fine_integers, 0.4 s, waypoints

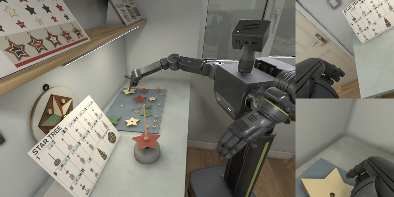R 611 -596 59, 39 -11 -91, -26 -97 0, 55, tips 13 -7 104, 13 85 105, 6 36 62, -9 34 55, -18 33 50. L 363 437 346, 0 0 -100, -100 0 0, 81, tips 13 10 103, 18 -89 104, 3 -90 105, -11 -90 102, -24 -88 86. Base. Camera 635 746 704, -11 -86 -49, -99 15 -5
61105,-59550,5923,29956,-3979,6328,5546,1285,-722,10428,1277,8549,10502,559,3619,6228,-851,3389,5524,-1811,3283,5010,36265,43731,34571,22203,-22203,0,8060,1261,1037,10329,1774,-8907,10424,334,-8956,10524,-1056,-9011,10210,-2368,-8789,8573,0,0,0

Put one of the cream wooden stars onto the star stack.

60780,-60985,2609,29977,-3835,6370,5496,1301,-659,10426,1284,8525,10528,559,3703,6151,-853,3380,5472,-1752,3341,4934,36257,43760,34557,22199,-22200,5,8060,1261,1037,10329,1774,-8907,10424,334,-8956,10524,-1056,-9011,10210,-2368,-8789,8574,15,24,3
